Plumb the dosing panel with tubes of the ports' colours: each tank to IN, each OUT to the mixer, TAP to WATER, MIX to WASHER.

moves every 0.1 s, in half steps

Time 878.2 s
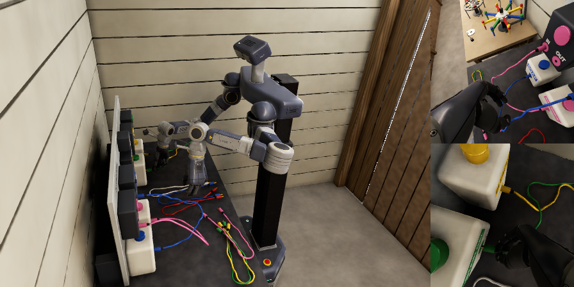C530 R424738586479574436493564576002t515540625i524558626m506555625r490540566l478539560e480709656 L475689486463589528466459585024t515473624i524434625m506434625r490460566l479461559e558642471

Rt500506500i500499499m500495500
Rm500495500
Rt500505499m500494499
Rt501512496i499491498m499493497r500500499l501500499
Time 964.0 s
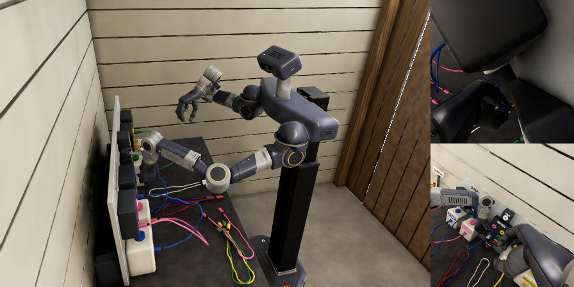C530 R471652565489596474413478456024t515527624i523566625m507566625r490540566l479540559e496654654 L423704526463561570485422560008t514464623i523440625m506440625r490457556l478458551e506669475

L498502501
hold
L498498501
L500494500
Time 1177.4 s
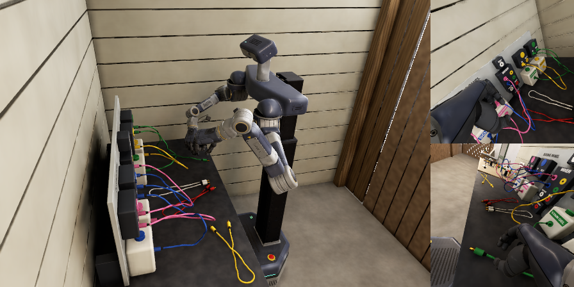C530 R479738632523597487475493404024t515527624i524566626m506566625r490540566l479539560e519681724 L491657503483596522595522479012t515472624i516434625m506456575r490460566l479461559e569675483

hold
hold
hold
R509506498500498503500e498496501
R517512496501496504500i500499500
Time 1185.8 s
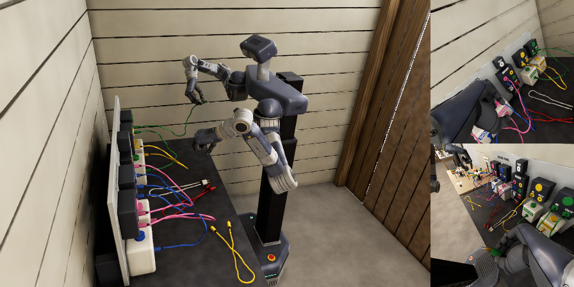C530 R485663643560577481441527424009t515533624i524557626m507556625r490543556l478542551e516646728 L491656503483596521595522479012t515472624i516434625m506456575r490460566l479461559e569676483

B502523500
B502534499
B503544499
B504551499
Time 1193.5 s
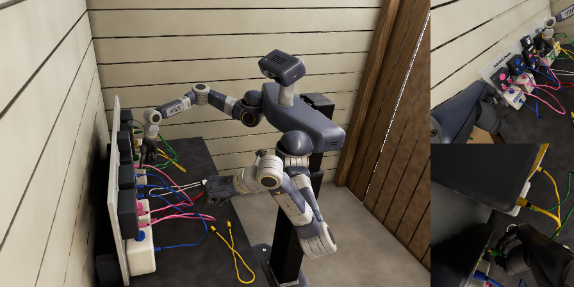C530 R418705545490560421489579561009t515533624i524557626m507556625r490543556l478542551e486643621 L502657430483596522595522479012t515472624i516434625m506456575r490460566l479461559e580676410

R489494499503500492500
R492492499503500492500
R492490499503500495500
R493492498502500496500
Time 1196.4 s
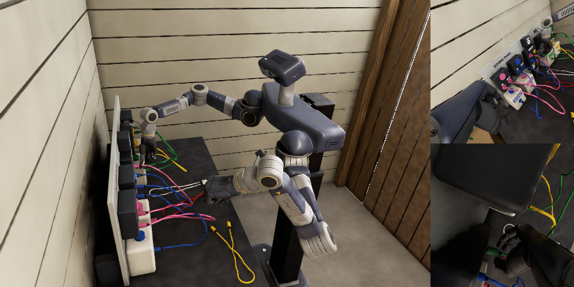C530 R419704545492564423495576564019t515530624i524564625m506564625r490540566l478539559e484643618 L502657430483596522595522479012t515472624i516434625m506456575r490460566l479461559e580676410

R520502499501506504500t500508498i499496499m500496498r500500499
R507502496500504503500t500498501i500500501m500500501r500500501
Rt501507498i500496499m500496499r500500499l500501499
Rt500496501i501501500m500502501r500500501l501500500
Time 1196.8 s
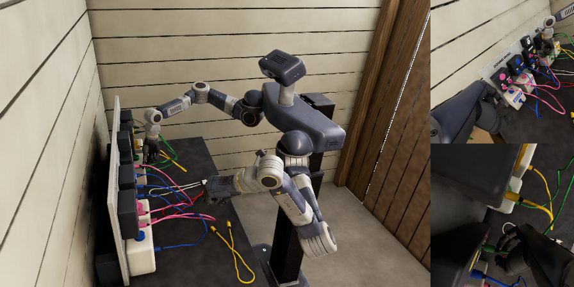C530 R422704545488564424496576565012t515534623i523561625m506561625r490540566l478539559e485641620 L502657430483596522595522479012t515472624i516434625m506456575r490460566l479461559e580676410

Rt500500501i500497500m500497500
R503498503t499499502i500498501m500497501l500500501
Rt500502501
Rt500504500i500495500m500495500
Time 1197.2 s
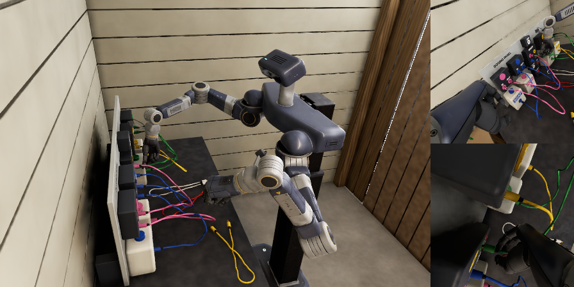C530 R422704545488564424496576565009t515534624i524559626m506558625r490540566l479539559e485641620 L502657430483596522595522479012t515472624i516434625m506456575r490460566l479461559e580676410

Rt500505500i500494500m500495500
Rt500505500i500499500m500495500
Rt500505500m500495500
Rt500506499m500494499
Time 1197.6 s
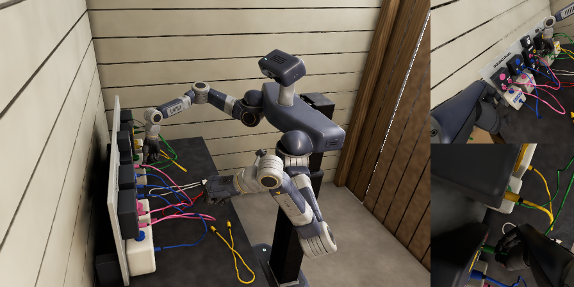C530 R422704545488564424496576565002t515538625i524557626m506554626r490540566l478539560e485641620 L502657431483596522595522479012t515472624i516434625m506456575r490460566l479461559e580676410

Rt500507499m500493499
Rm500497498
Rt501512496i499494498m499493496r500500498l501500499
Rt501518493i498490497m499490494r500500497l501500497
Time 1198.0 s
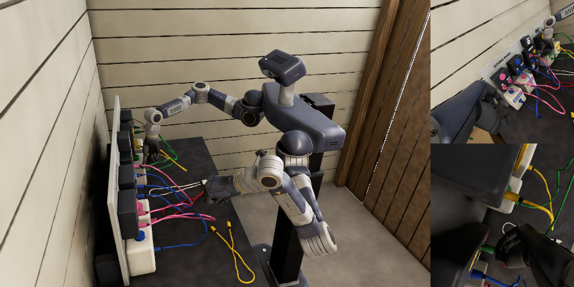C530 R422704545488564424496576565001t515540625i524557626m507553627r490540566l478539560e485641620 L502657430483596522595522479012t515472624i516434625m506456575r490460566l479461559e580676410

hold
Rr500500497l501500497
Rt502519493i498490496m499490495r500500497l501500497
Rt502520492i498489496m498489495r500500497
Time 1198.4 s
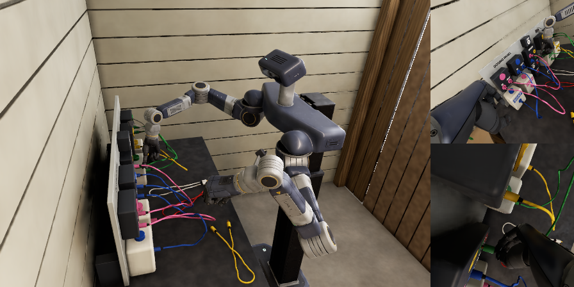C530 R422704545488564424496576565000t515541625i524556626m507552626r490540563l479539556e485641620 L502657431483596522595522479012t515472624i516434625m506456575r490460566l479461559e580676410

Rt502522491m498489494r500500497l500500498
Rt502524489i497487495m498487493r500500497l500500498
Rl500500498
Rt504531485i496484493m499484491r500501498l500501498
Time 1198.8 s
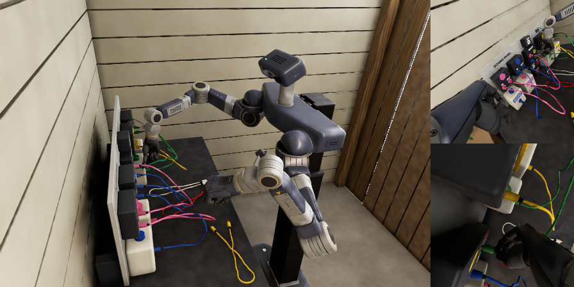C530 R422704545488564424496576565000t515542624i524556626m506551626r491540559l479539553e485641620 L502657430483596522595522479012t515472624i516434625m506456575r490460566l479461559e580676410

R499498498t506539477i496479490m498480487
R495496497t505532483i497482492m499483490r500501498
R489494496t504524489i499486494m499488493l500501499
R479494494t504527486i498484493m499486492r499501498
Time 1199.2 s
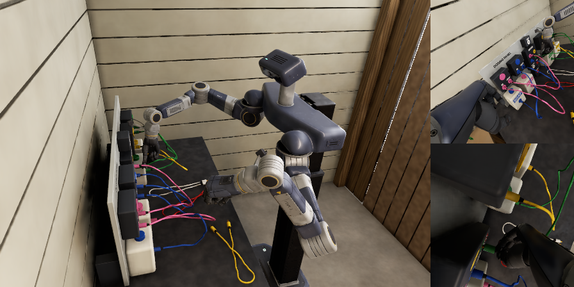C530 R421704545489564424496576565000t515544624i523556626m507550625r491541557l479540552e484641619 L503657431483596522595522478012t515472624i516434625m506456575r490460566l479461559e580676410

R468496493t505531483i497482492m498484490l500501499
R461496491t505536479i496480490m496482489r499502499
R458496491t507539476i495478489m498480487l500501500
R457492490t508539475i494477489m498479486
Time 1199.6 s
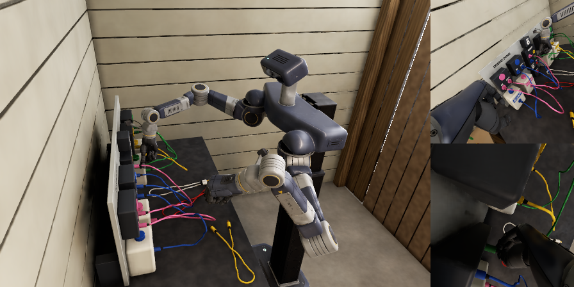C530 R420703544490565424497576565000t513545623i524556626m506550625r490542556l478541551e483642615 L503656431483596522595522478012t515472624i516434625m506456575r490460566l479461559e580676410

R464492494
hold
hold
Ri497475488
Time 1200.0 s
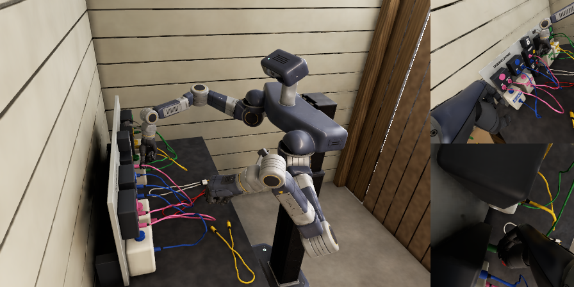C530 R419704544491565425497576565000t512546623i522557626m506551626r490543556l478542551e482643615 L504656431483596522595522478012t515472624i516434625m506456575r490460566l479461559e580676410

hold
R473494499
R482496500498500504500
R493496501500500500500
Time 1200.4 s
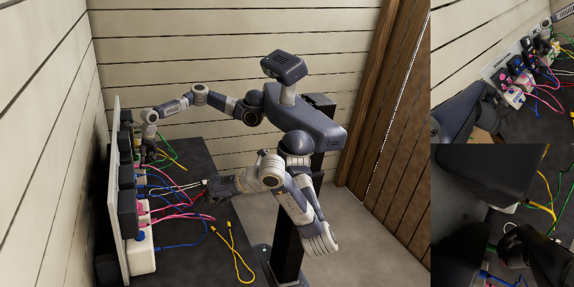C530 R419704544491565424497576565000t512546623i523557626m506551626r490543556l478542551e482643615 L503656431483596522595522479012t515472624i516434625m506456575r490460566l479461559e580676410

R504498502t509537477m498478486e504488505
R504498502500500500500t507526485i498483492m499485490r500499502l500499501
R504496502t504508496i499492497m500496496r500498506l501498505
Rt502485501i500507499m501512499l501497506
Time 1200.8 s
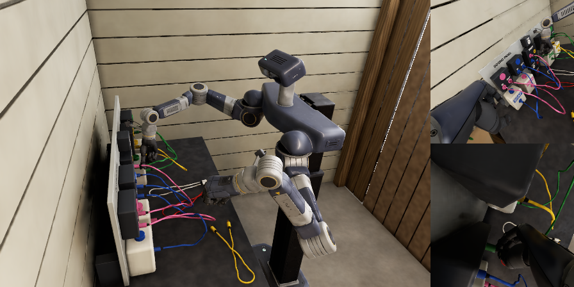C530 R420704544491565425498576566000t514547622i525557626m505551625r490542558l478541552e483641616 L502657430483596522595522479012t515472624i516434625m506456575r490460566l479461559e580676410

Rt501481502i499508499m501514499r500499508l501498506
Rt502480502i499508499m501515500 L503498503
Rt500491501m500507501r500499503
Rt500499501i500501501m500501501r500500501l500500502
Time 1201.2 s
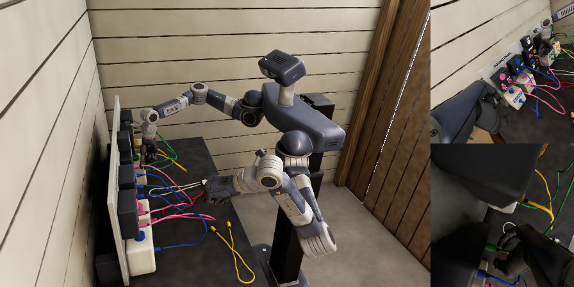C530 R420704544491565425498576565024t515527624i523566625m507567625r490540566l479539558e483641616 L502657431483596522595522479012t515472624i516434625m506456575r490460566l479461559e580676410

R504498502i500499501m500498501
R507496505t500502500
R512494508
R521490519500500503500
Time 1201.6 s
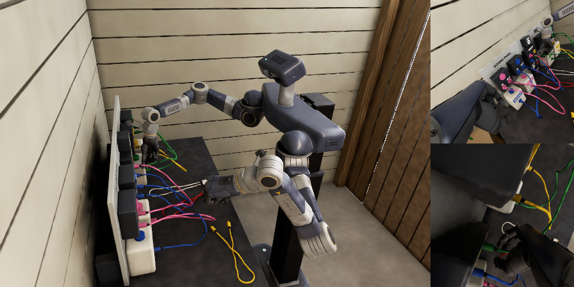C530 R421703544491565425498576565020t515529625i523565626m507565626r490540566l478539560e484640618 L502657430483596522595522479012t515472624i516434625m506456575r490460566l479461559e580676410

R528484526
R528484523500502503500
R523488517
R513494510
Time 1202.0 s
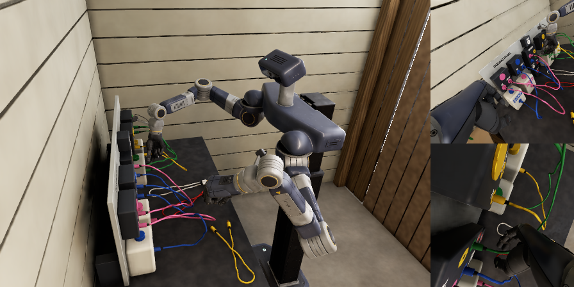C530 R426700549489565425497575566020t515530624i523565626m507565626r490540566l478539560e488638624 L502657431483596522595522479012t515472624i516434625m506456575r490460566l479461559e580676410

hold
Rm499499499
hold
L503498500
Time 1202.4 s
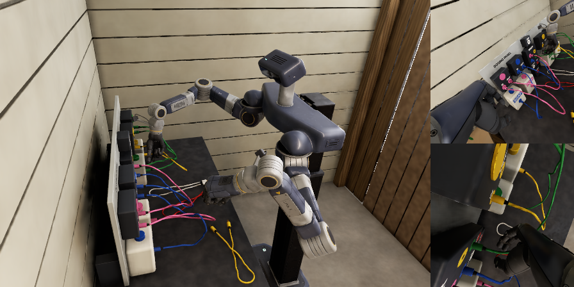C530 R427700549489565425497575566020t515530624i523565626m506564625r490540566l478539560e489638624 L502657430483596522595522479012t515472624i516434625m506456575r490460566l479461559e580676410

R508492501500496500500 L510496494
R514486498503492500500 L517494483
R525478492503486500500 L528490465
R535474486506478500500m501499500e499502498 L536488450
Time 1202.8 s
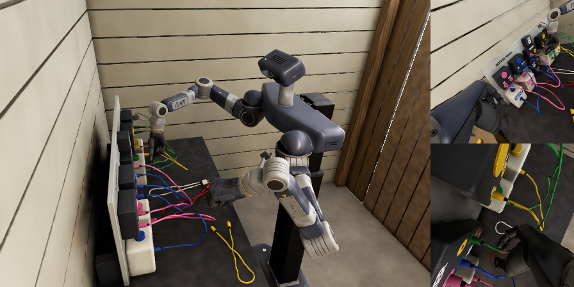C530 R430697548495566425491574566020t515530624i523565626m506565625r490540566l478539560e489636625 L506655425483596522595522479012t515472624i516434625m506456575r490460566l479461559e582675410

R540474479508472501500e493504492 L544486441e531484500
R542478472508466501500e490496485 L546486440e544472499
R544480465508464501500m500501500e487496479 L541486446e537474500
R546484461508464501500t500499500e482510476 L532488457e518482500
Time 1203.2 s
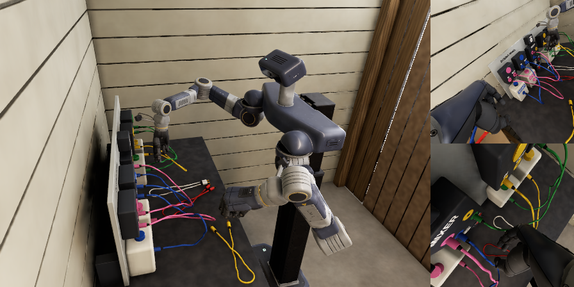C530 R439693542511571430476570567020t515530624i523565626m507564625r490540566l478539560e488636622 L514653413483596522595522479012t515472624i516434625m506456575r490460566l479461559e590671410

R546488455508464501500e481510472 L521492472
R549490453508464503500 L513496484
R552490447508464503500
R557492443508464503500
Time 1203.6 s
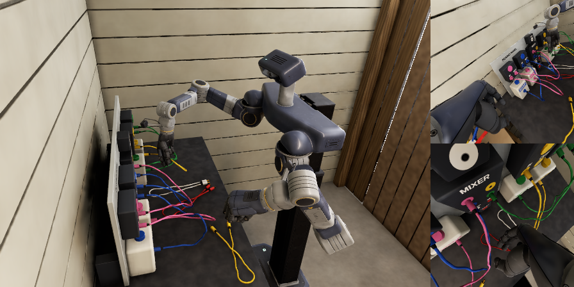C530 R452690530530576442455564561021t515529624i523565626m507565625r490540566l478539560e484636615 L517652409483596522595522479012t515472624i516434625m506456575r490460566l479461559e591670410

R559494439507464505500e482486452
R557496438507464505500 L503498503
R559498436508464506500
R562502434508464506500
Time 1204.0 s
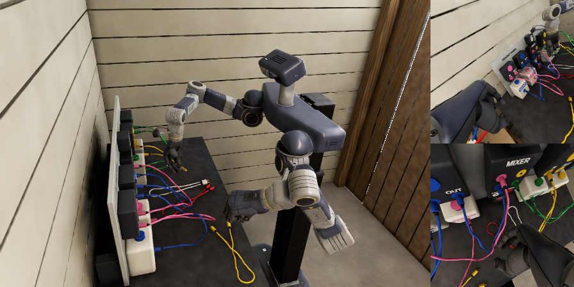C530 R465690516540581457436559550021t515529624i523565626m507565625r490540566l478539560e480634603 L517652409483596522595522479012t515472624i516434625m506456575r490460566l479461559e591670410

R562504431505464506500e487492429
R561506432505464506500i500501500m500501500
R561506432504462507500
R562508431504464507500
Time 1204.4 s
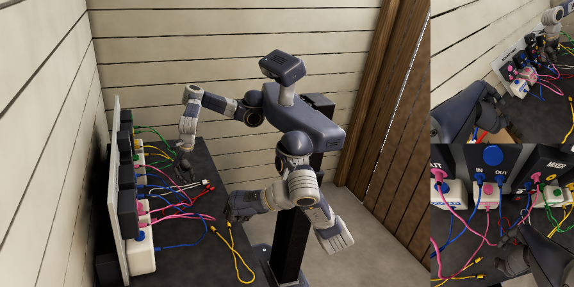C530 R478692501546584473422553532022t515529624i523565626m507565625r490540566l478539560e477633587 L517652408483596522595522479012t515472624i516434625m506456575r490460566l479461559e591670410

R562510431504464507500e502496419
R562512431502464509500
R559512431502464509500
R558514432502464509500t500499500
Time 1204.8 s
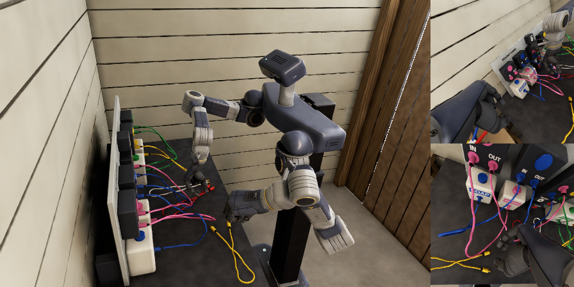C530 R491695486546588488413547510022t515529624i523565626m507566625r490540566l478539560e478633569 L517652409483596522595522479012t515472624i516434625m506456575r490460566l479461559e591670410

R558516435501464510500e520506419
R559518436501464510500e524506424
R554520438501464510500e525514428
R553522439498466510500e528516431
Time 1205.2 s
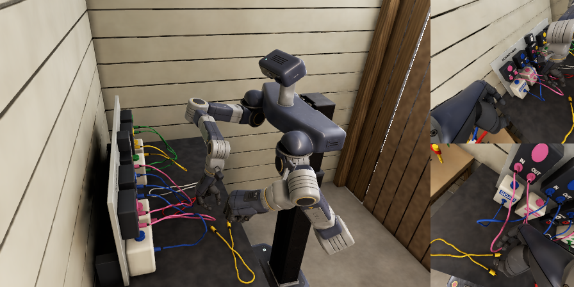C530 R502699473542591500410542489023t515528624i523565626m507566625r490540566l478539560e483636552 L517652409483596522595522479012t515472624i516434625m506456575r490460566l479461559e591670410

R553522442498466510500e530516437
R551522446498464510500e533514440
R547524447497464508500e533516446
R545524448497464508500i500501500e532518451
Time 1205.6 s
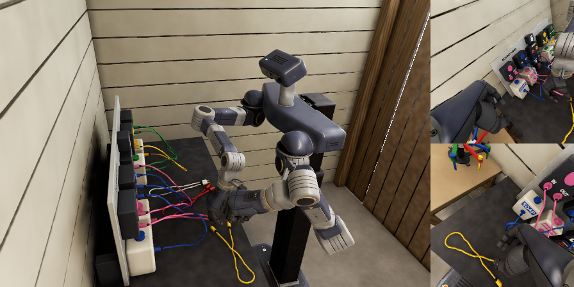C530 R512704461534593510414535464023t515528624i523565626m507566625r490540566l478539560e490639539 L517652408483596522595522479012t515472624i516434625m506456575r490460566l479461559e591670410

R543526452495464510500e530518458
R540526455494464508500
R540528458494464508500
R537528460494464508500
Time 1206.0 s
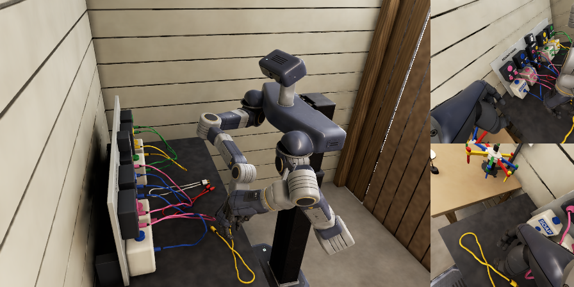C530 R522712449523596515427528437023t515528624i523566626m507566625r490540566l478539560e497643531 L517652409483596522595522479012t515472624i516434625m506456575r490460566l479461559e591670410

R534528463494464508500
R531528466492464507500t500499500m500501500
R529530470492464507500e520518480
R525530474492464507500
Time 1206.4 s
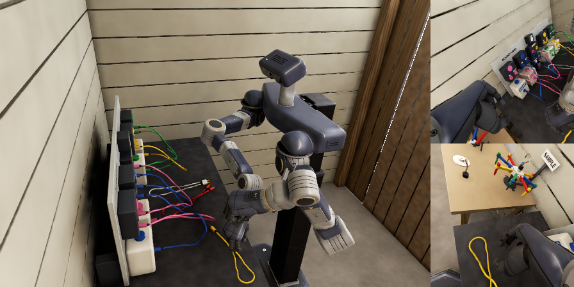C530 R528718441514598516446521418025t515527624i523566626m507566625r490540566l478539560e501648526 L517652409483596522595522479012t515472624i516434625m506456575r490460566l479461559e591670410

R523528475491464505500
R521530479491464505500
R518530482491464505500
R514530483490466503500
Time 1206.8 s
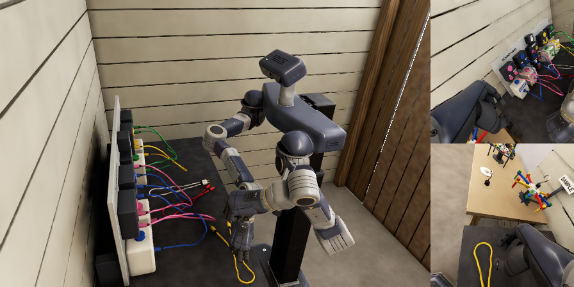C530 R531725436506599514467515407025t515527624i523566626m507567625r490540566l478539560e503654524 L517652409483596522595522479012t515472624i516434625m506456575r490460566l479461559e591670410

R512530487490466503500e502522499
R509530489490464503500
R507528489490464501500
R503528492490464501500
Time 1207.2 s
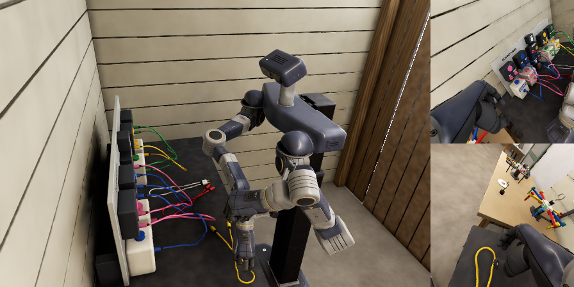C530 R533732432501600507497507400025t515527624i523566626m507567625r490540566l478539560e503660525 L517652409483596522595522479012t515472624i516434625m506456575r490460566l479461559e591670410

R503530495490464501500
R502530496490466501500
R497530497493472501500
R495530497494478500500
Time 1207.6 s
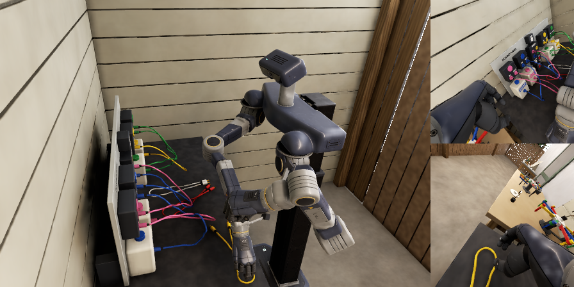C530 R533739430500600501520501402025t515527624i523566626m507567625r490540566l478539560e502668527 L517652409483596522595522479012t515472624i516434625m506456575r490460566l479461559e591670410

R496524498496488501500
R497516500498496501500
hold
R501502502
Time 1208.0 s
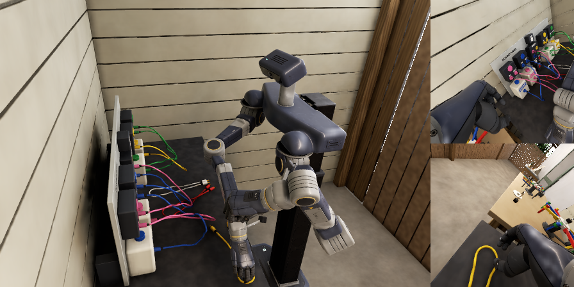C530 R532742430500600500524500403025t515527624i523566626m507567625r490540566l478539560e503672527 L517652409483596522595522479012t515472624i516434625m506456575r490460566l479461559e591670410

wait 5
L501498504
hold
hold
L503498503
hold
Rt500499500i500502500m500499500
R501498504t500491502i499512502m499493496
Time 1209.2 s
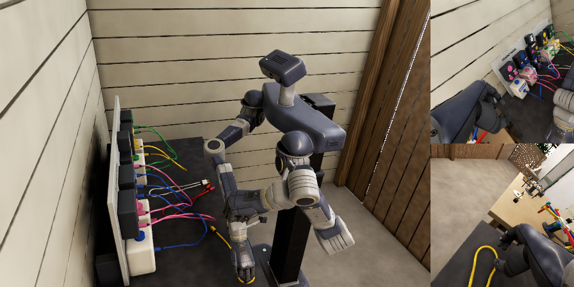C530 R532743430500600500524500403025t515527624i523567626m507566625r490540566l478539560e503672527 L517652409483596522595522479012t515472624i516434625m506456575r490460566l479461559e591670410

Rt500477502i496526502m498481478
Rt500467500i496533499m499479462
Rt500470497i494526496m502485460
Ri495514496m501495474
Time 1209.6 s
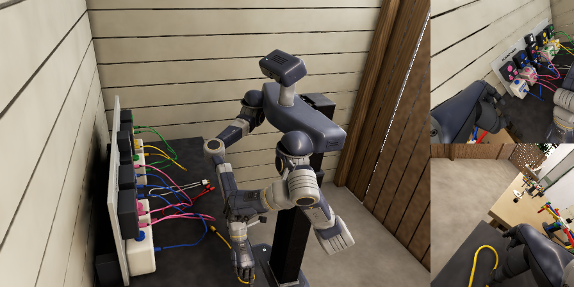C530 R532743430500600500524500403062t515496625i519600626m506544589r490540566l478539560e503672527 L517652409483596522595522479012t515472624i516434625m506456575r490460566l479461559e591670410

Rm500499489
Rm500500495
Rm500501496
Rt501502501i500497501
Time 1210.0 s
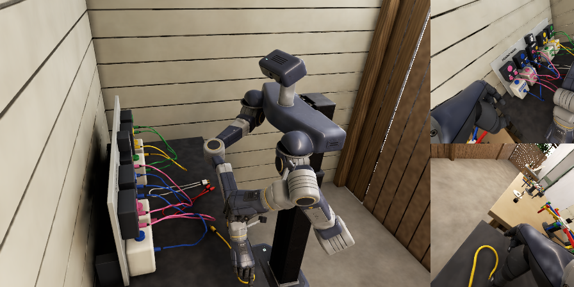C530 R532743430500600500524500403071t515488623i515605624m506543576r490540566l478539560e503672527 L517652409483596522595522479012t515472624i516434625m506456575r490460566l479461559e591670410

R504500502t501507502i500493502m500500497r500500498l501501498
Rt500504501i499496501m500500499r500500501l501500500
R503502500t500505501i500496501r500500501
R503502500t500507501i500494501m500500498r500500498l500500499e506498495
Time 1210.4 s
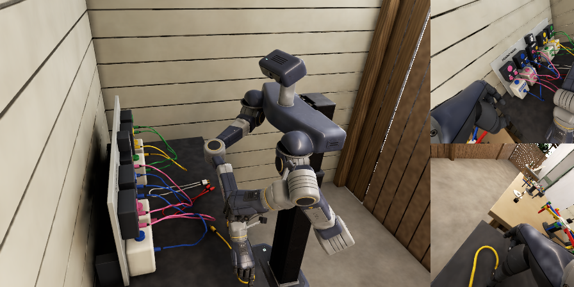C530 R532743429500600500524500403063t515494624i515599626m506544573r490540566l479539560e504672527 L517652409483596522595522479012t515472624i516434625m506456575r490460566l479461559e591670410

R504504502t500502500i500499500m500500501r501500500l499500500e506498495
R503502500t500502501i500496501m501500500r500500499l500500499e506504498
R504504502t500498499i500500499m500500502r500500501l500500501e506504498
R504502502t500506499i500497499e506502495
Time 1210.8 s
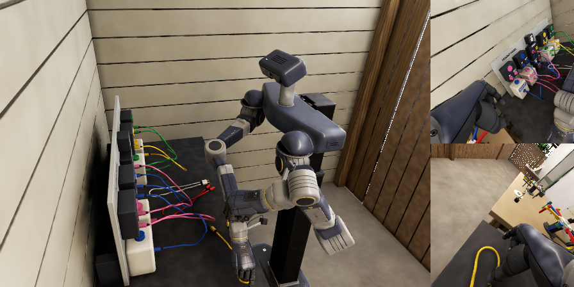C530 R533744429500600500524500403058t515497626i515595626m507544574r490540565l479539559e504672526 L517652409483596522595522479012t515472624i516434625m506456575r490460566l479461559e591670410

R503502500r500500501e506502498
R503502500t500507498i500496500
R506504500499498498500t500503499i500495498
Rt500505494i500494496
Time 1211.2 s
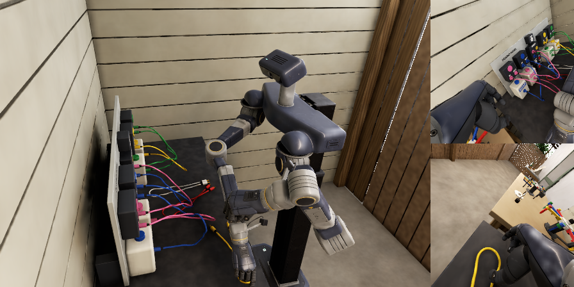C530 R533745429500600500524500403048t515504624i515591625m506544574r490540566l478539559e505673526 L517652409483596522595522479012t515472624i516434625m506456575r490460566l479461559e591670410

R504502502i500495494
R504504502t500504501i500496501m500500499r500500499l501500499
R504504502t500499501i500499497m501500500r499500500l501500500
R504502502t500504494i500496492m501500500r500500501
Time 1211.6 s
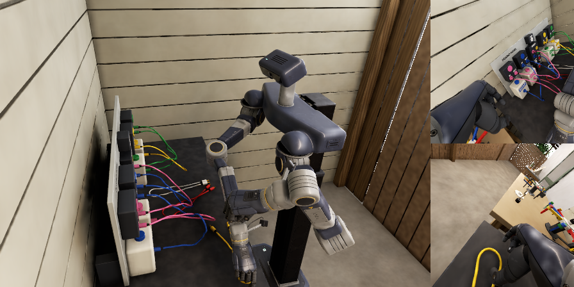C530 R534746428500600500525500403042t516508622i515585622m506544574r490540566l479539559e506674526 L517652409483596522595522479012t515472624i516434625m506456575r490460566l479461559e591670410

R504502499t500504490i500498492m500500501r500500501
R503504500t500509486i500497492m499500500
R504504502t500503493i501496493
R504502502t500504495
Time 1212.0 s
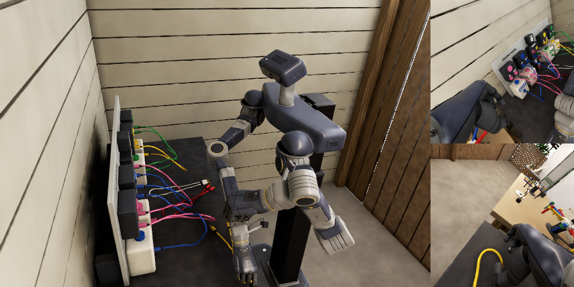C530 R534747428500600500525500403031t516516608i516579609m506544574r490540566l479539559e507674525 L517652409483596522595522479012t515472624i516434625m506456575r490460566l479461559e591670410

R503502500t500503498i500496497
R503502500t500504498i500496499
R506502500t501505499i500495500
R506502500t501504500i501495500
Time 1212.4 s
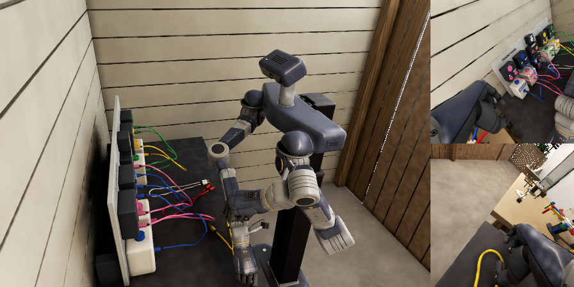C530 R535748427500600500525500403024t516520606i516574608m506544574r490540566l479539559e508675525 L517652409483596522595522479012t515472624i516434625m506456575r490460566l479461559e591670410

R504504502t501503500i501495500
R501504502t501507500i501495500
R503502500t500501500i500495500
R504506502t500501500i500496500
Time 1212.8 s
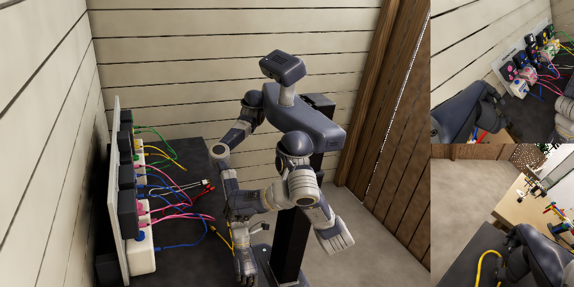C530 R535749427500600500525500403016t517525607i517568608m506544574r490540566l479539559e509676524 L517652409483596522595522479012t515472624i516434625m506456575r490460566l479461559e591670410

R503512503t500501500
R503516503t500503500
R503518503t500500499
R503516503t500502499i500496499m500500499r500500498l500500499
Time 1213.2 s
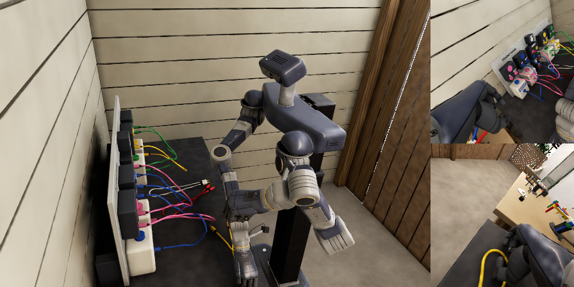C530 R536753427500600500525500403014t517526606i517566608m506543574r490540566l479539559e510678524 L517652409483596522595522479012t515472624i516434625m506456575r490460566l479461559e591670410

R500514503t500502500i500499500m501500500r500500499l499500500
R501508502t500501500i500498499l500500499
R503502503t501501500i500501500m500500501r500500501l500500501
Ri500502501
hold
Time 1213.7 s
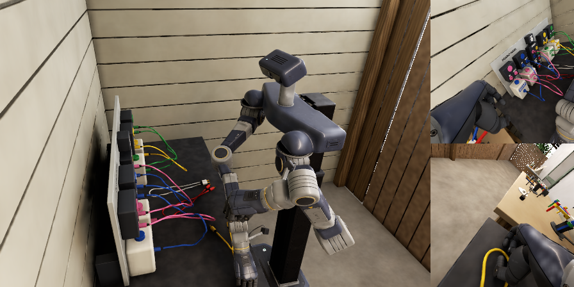C530 R535755427501600500525500403011t517528606i518565607m506543574r490540566l478539560e511679524 L517652409483596522595522479012t515472624i516434625m506456575r490460566l479461559e591670410

Rt500504501i500496501
hold
Rt500504501
Rt500503500i500495500
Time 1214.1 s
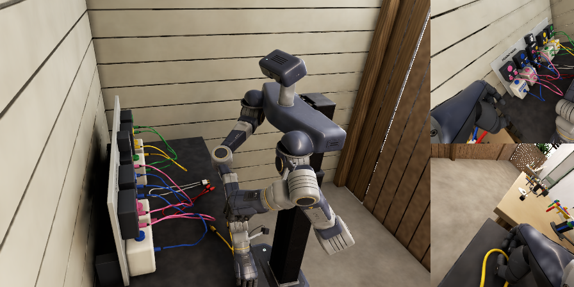C530 R536754427501600500525499403006t517531607i518561607m506543574r490540566l478539560e511679524 L517652409483596522595522479012t515472624i516434625m506456575r490460566l479461559e591670410

hold
Rt500502500i500495501
Rt500503500i500496501
Ri500496500
